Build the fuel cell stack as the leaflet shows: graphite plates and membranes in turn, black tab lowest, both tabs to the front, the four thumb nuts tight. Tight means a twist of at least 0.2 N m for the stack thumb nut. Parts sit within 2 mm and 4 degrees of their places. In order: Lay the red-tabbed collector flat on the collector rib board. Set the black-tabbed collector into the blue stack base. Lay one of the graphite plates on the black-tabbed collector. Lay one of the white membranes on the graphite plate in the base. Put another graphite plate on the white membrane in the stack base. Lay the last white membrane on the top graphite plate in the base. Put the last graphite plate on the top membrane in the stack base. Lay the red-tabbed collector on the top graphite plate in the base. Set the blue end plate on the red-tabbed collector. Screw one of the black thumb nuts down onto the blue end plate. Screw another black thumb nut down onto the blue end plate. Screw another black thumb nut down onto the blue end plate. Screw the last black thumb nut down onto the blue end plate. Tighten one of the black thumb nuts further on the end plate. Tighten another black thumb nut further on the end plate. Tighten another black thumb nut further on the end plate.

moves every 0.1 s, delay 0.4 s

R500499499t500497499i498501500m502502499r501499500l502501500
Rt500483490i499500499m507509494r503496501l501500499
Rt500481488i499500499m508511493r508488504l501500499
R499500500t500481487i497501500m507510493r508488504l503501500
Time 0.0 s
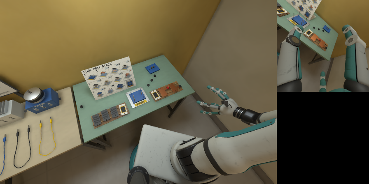C559 R610658330455551573589527536158t500410647i585472647m553573647r447573647l415472647e591538265

Rt500485489i496502501m507510493r508488504l504502501
Rt500490492i495502501m506509493r509488503l505502501
Ri495502501m505508493r509488502l505502501
Ri496501500m504505494r509488501l504501500
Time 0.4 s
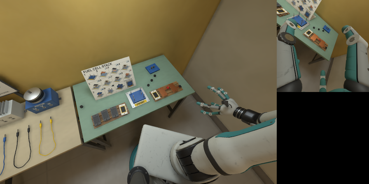C559 R611658330455551573589527536158t500394637i584473646m559581641r452566649l416473646e591538265

Ri496501500m504505494r509488500l504501500
Ri496501500r509488500l504501500
Ri496501500m501502498r509488499l504501500
Ri496501500r509489499l504501500
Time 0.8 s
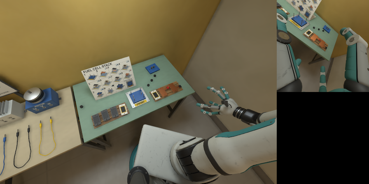C559 R610658330455551573589527536158t500381627i578475647m566591634r463551653l422475647e591538265

Ri496501500r508489498l504501500
Ri496501500r508489497l504501500
Rr508489497
Rr507490497
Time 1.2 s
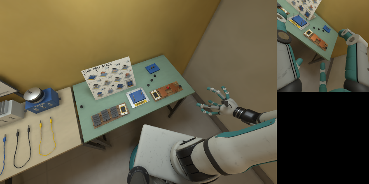C559 R610658330455551573589527536158t500381627i573476647m568594630r473537652l427476647e591538265

R499499499r506491497
Rr506492497
Rr506492497
Rr505493497
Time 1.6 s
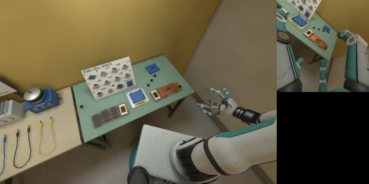C559 R610658330455551573589527536158t500381627i569477647m568594630r483524649l431477647e591538265

R500499499r505493497
Rr505493497 B501500501
Rr505493497 B504500507
Rr505493497 B511499519
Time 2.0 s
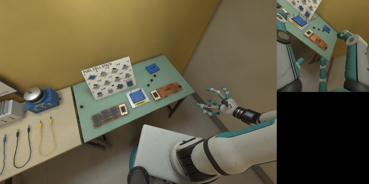C559 R610658330455551573589527536153t500381627i569477647m568594630r490514646l431477647e591538265

Rr505493496 B518499532
Rr505493496 B525499543
Rr505494496 B531499553
B536499562
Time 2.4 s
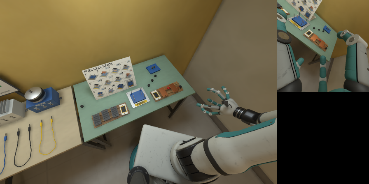C558 R610658330455551573589527536146t500381627i569477647m568594630r496506642l431477647e592538265

R499500501 B540499569
B543499574
B545499577
B545499578
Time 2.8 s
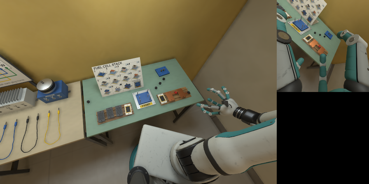C559 R610658330455551573589527536143t500381627i569477647m568594630r501498638l431477647e591538263

B543500576
B541500571
B537499565
B533499557
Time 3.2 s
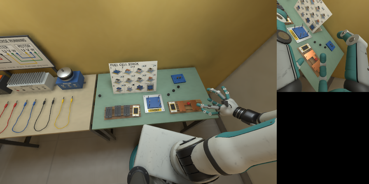C559 R610658330455551573589527536144t500381627i569477647m568594630r503497637l431477647e591538262

B527499547
B521499536
B513499524
B506499512
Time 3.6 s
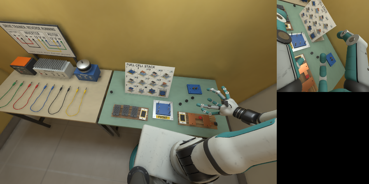C559 R610658330455551573589527536144t500381627i569477647m568594630r503497637l431477647e591538262

hold
hold
hold
hold
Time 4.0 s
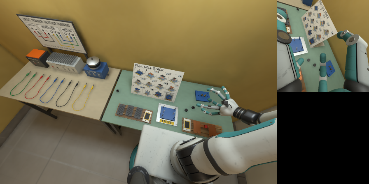C559 R610658329455551573589527536144t500381627i569477647m568594630r503497637l431477647e591538264

hold
hold
hold
R500500499500499499500
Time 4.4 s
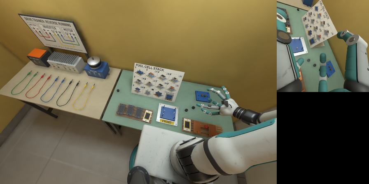C559 R610658330455551573589527536144t500381627i569477647m568594630r503497637l431477647e591538265

R500502498500498498500
R500506496500495495500
R500510493500492491500
R501514490499488487500
R503518487499484484500
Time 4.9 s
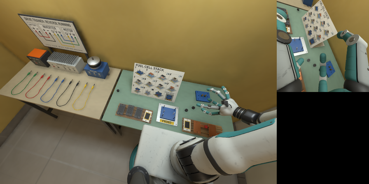C559 R610658330455551573589527537144t500381627i569477647m568594630r503497637l431477647e591538265

R504520486500481482500
R505520485500480482500
R507520484500480482500
R508519484500479483500
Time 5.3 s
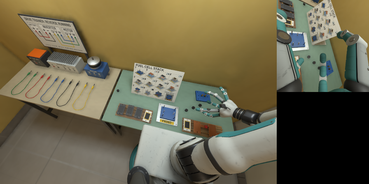C559 R611662327453557567587516547144t500381627i569477647m568594630r503497637l431477647e592539266

R509518485500479483500
R510518485500479484500
R511517485500478484500
R513515486500477485500
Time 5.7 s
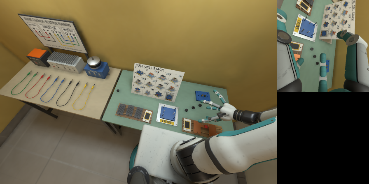C559 R613672320452569554571494570144t500381627i569477647m568594630r503497637l431477647e595540267

R514514486501477485500
R515514486501477486500
R515513487500477486500
R516512488500477486500
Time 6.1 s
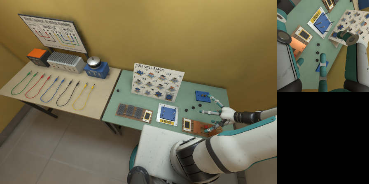C559 R617679314454579541546481587144t500381627i569477647m568594630r503497637l431477647e598542269

R517512489501476487500
R518511490501476488500
R519510491500476488500
R519509491500476488500
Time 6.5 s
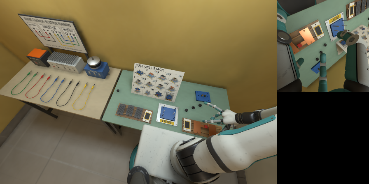C559 R624687308462589526503473596144t500381627i569477647m568594630r503497637l431477647e600544270

R519509492500476489500
R520508493500475489500
R521507494500475489500
R521506495499475490500
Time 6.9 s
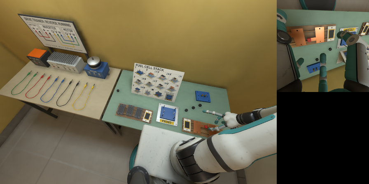C559 R633692303471595515464475590144t500381627i569477647m568594630r503497637l431477647e602546272

R521505496499475490500
R521505498499476491500
R518506499499478492500
R516508499499481493500
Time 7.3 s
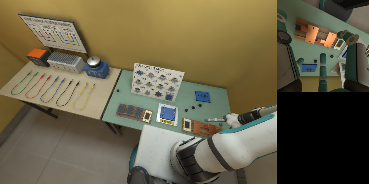C559 R642696300483598507430483570144t500381627i569477647m568594630r503497637l431477647e604548273

R511513499499486494500
R506517499500491496500
R502518500
R501516500500499499500
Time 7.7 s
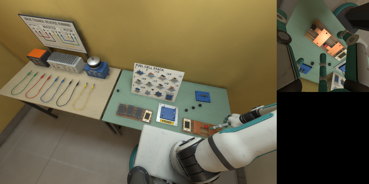C559 R651699299494600501409494540144t500381627i569477647m568594630r503497637l431477647e606550275

R500511499
R499506499
hold
hold
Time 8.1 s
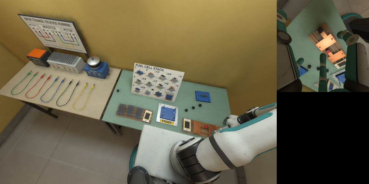C559 R655706299500600500404500526144t500381627i569477647m568594630r503497637l431477647e610554277

hold
hold
hold
R498499499500504500500
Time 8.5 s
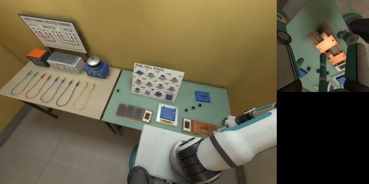C559 R655709299500600500403500526144t500381627i569477647m568594630r503497637l431477647e612557278

R498499499500509500500
R496499500500517500500
R494499501500524500500
R491499501500528500500
R489499501500529500500
R488499502500530500500
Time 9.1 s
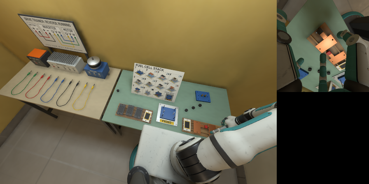C559 R655709299500600500405500532144t500381627i569477647m568594630r503497637l431477647e611557278

R487500502500530500500
R486500502500529500500
R486499502500529500500
R486499502500530500500
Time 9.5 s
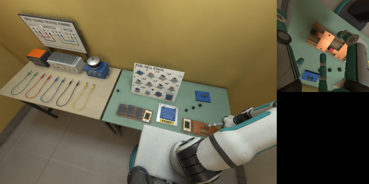C559 R652709299500600500425500566144t500381627i569477647m568594630r503497637l431477647e610556279

R486499502500530500500
R486499502500529500500
R487499502501529500500
R487499502501530500500
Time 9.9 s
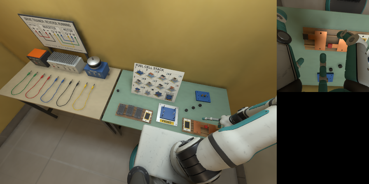C559 R646709301500600500461500592144t500381627i569477647m568594630r503497637l431477647e608554280

R487499502500530500500
R486499502500529500500
R486499502500529500500
R486499502500530500500
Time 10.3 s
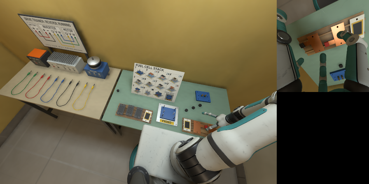C559 R641709302500600500504500600144t500381627i569477647m568594630r503497637l431477647e606553281

R486500502500530500500
R487500502500530500500
R487500502500529500500
R487500502501529500500
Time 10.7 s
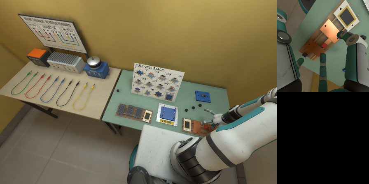C559 R635709303500600500547500588144t500381627i569477647m568594630r503497637l431477647e603552283

R487501502501530500500
R486507502500530500500
R487514502500529500500
R489523502500529500500
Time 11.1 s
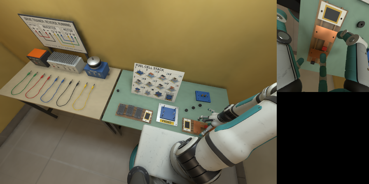C559 R630709304500600499580500559144t500381627i569477647m568594630r503497637l431477647e601551284

R491528501500529500500
R494528500501526500500
R496524500501521500500
R497515499500513500500
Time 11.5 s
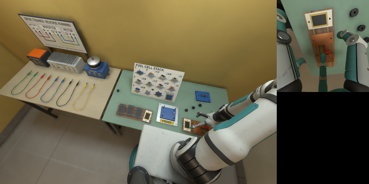C559 R624712306500600500598500519144t500381627i569477647m568594630r503497637l431477647e601552288

R499507499500505500500
R499502499
hold
hold
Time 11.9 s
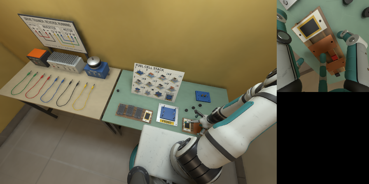C559 R621724306500600500598500481144t500381627i569477647m568594630r503497637l431477647e606562294

hold
hold
R500509499
R499518498
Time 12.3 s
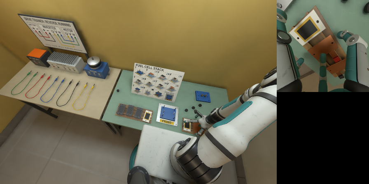C559 R621726306500600500597500476144t500381627i569477647m568594630r503497637l431477647e607563295

R499521498
R500517499
R500510499
hold
Rr499500500
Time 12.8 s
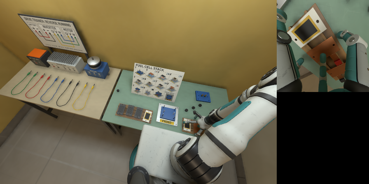C559 R621731306500600500597500476144t500381627i569477647m568594630r503497637l431477647e609567296

hold
Ri492503500l508503500
Ri487505501l513505501
Ri487505501l513505501
Ri487504500l513504500
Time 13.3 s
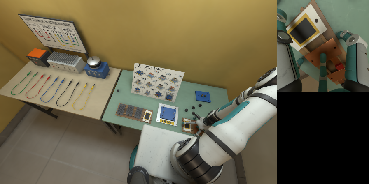C559 R621735306500600500597500476144t500381627i569477647m568594630r503497636l431477647e612572298

Ri489503499l511503499
Ri487504499l513504499
Ri487503499l513503499
hold
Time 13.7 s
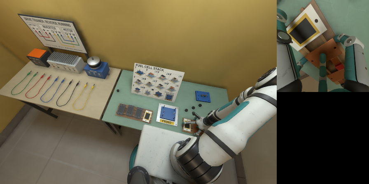C559 R621735306500600500597500476144t500381627i557482648m568594630r502497636l443482648e612572298

Rr500501501
hold
Rr501501501
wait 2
R499495499
R498488499500498500500
R495475501500493500500r499500500
R489464504500487500500
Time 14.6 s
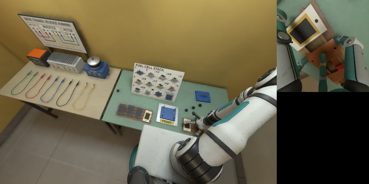C559 R621735306500600500597500476144t500381627i556483648m568594630r503497636l445484648e612572298

R479458508500482500500
R470459512500480500500
R462470518500479500500
R457483522500478501500
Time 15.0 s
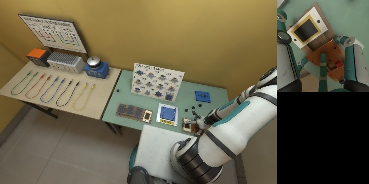C559 R620730306500600500598500481144t500381627i556484648m568594630r503497637l445484648e608567297

R455492525500478501500
R455497527500478501500
R454499525500478500500
R453500522500479500500
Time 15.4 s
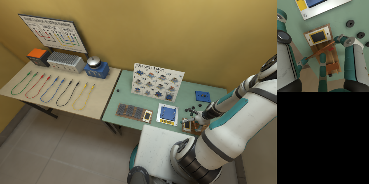C559 R609714312501600500600499509144t500381627i556484648m568594630r502497637l445484648e593552296

R451499519501479501500
R449499516501478501500
R449499514501478501500
R450500514500478501500
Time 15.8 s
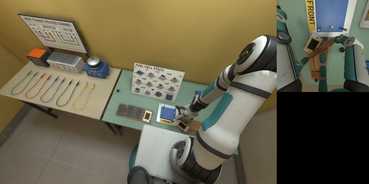C559 R589712323501600499591500541144t500381627i556484648m568594630r502497637l445484648e579550303

R451501517500478501500
R454500519500479501500
R460500517500479501500
R467500514500479501500
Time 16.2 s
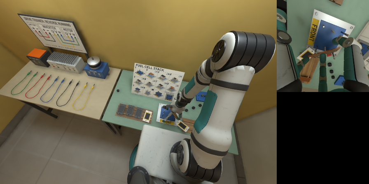C559 R568712331501600500573499568144t500381627i547485647m568594630r502497637l453485647e563550308

R477499509500481501500
R486499505500484501500
R494501502501491501500
R499502500501496501500
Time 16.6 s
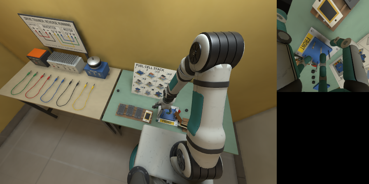C559 R548712338501600500547500588144t500381627i544485647m568594630r502497637l457486647e550552310

R501501499
R501500499500500500500
hold
hold
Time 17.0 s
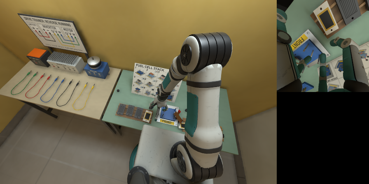C559 R541713342500600500526500596144t500381627i544485647m568594630r502497637l457486647e545553311

hold
hold
hold
hold
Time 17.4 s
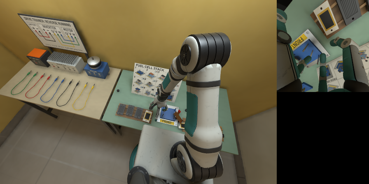C559 R541713342500600500525500597144t500381627i544485647m568594630r502497637l457486647e545553312

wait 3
R501499498
hold
hold
R501499499
hold
Rm498496504r496506506
R501499499m494491508r497505501
Rm493490509r496505501
Rm492490508r492510507
Rm492489507r493510507
Rm492489507r493510507
Rm492489506r492511506
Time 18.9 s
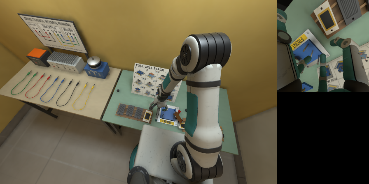C559 R541713341500600500525500597139t500381627i544485647m566591633r500500640l457486647e545553311

Rm492489505r492511505
Rm492489505r492511505
Rm492488504r492511504
Rm492488503r492511503
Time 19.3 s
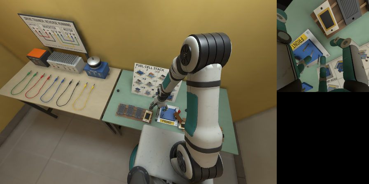C559 R541713341500600500525500597136t500381627i544485647m557578643r493510645l457486647e545553311

Rm492488503r491512503
Rm491488502r491512502
R502498498500501500500m491488501r491512501
R510494494498507499500m491488501r491512501
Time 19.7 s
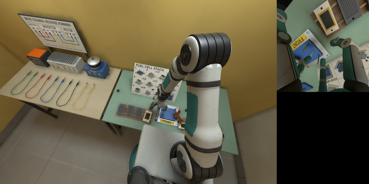C559 R541713341500600500525500597136t500381627i544485647m547565649r483523652l457486647e545553311

R519490490496513498500m491488500r491512500
R524489488494520497500m491489499r491512499
R525490488493525496500m492489499r491512499
R525492489492526497500m492489498r491512498
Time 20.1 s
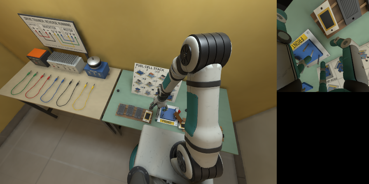C559 R541713341500600500526500597136t500381627i544485647m537550652r473537655l457486647e545553311

R525493490491526498500m493490498r491512497
R526495491491527499500m493491498r493510497
R527497491491527499500m494492499r494509497
R528499491491526500500m495492498r494508496
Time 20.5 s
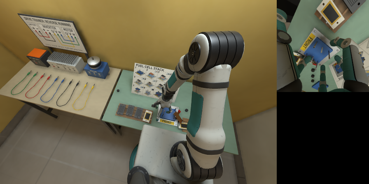C559 R550709337503600491551506586137t500381627i544485647m526537651r462552655l457486647e550550309

R528500490491526502500m494492498r495507497
R528499491492526503500m494492497r495507496
R528499491492526503500m494492498r495507496
R528500490492526504500m495492497r496506496
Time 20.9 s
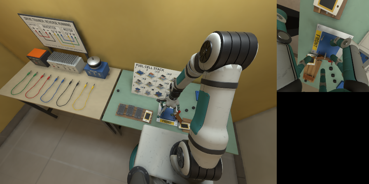C559 R561707333498598478581514557138t500381627i544485647m518525649r453565652l457486647e559551310

R529500491493527505500m495493497r495507495
R529501491494527506500m494492496r495507495
R528502491494526506500m495493497r494508494
R528504491494526507500m495493497r494508494
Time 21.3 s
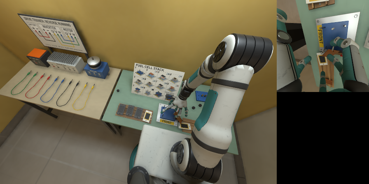C559 R572707329484594469595523520137t500381627i544485647m512516647r447573647l457486647e571554310

R528506492496526507500m495493496r494508493
R527508493497526508500m495493495r495507493
R525511494497526508500m495493495r495507493
R520518495498524508500r495507493
